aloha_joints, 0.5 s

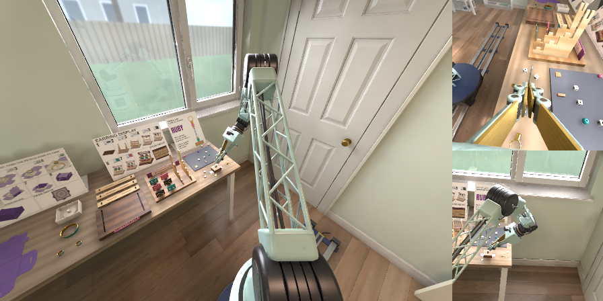R joints 38 58 86 36 72 -151, 725 -308 86, -1 71 -71, 100 0 -1, 1. Torso joints 146. Base. Camera 48 156 790, 62 -50 -60, -62 -78 0
[0.665, 1.012, 1.506, 0.621, 1.248, -2.627, 0.01, 0.146, 0.000, 0.000, 0.000]

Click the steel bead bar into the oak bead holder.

[0.666, 1.024, 1.506, 0.630, 1.238, -2.646, 0.00, 0.146, 0.000, 0.000, 0.000]
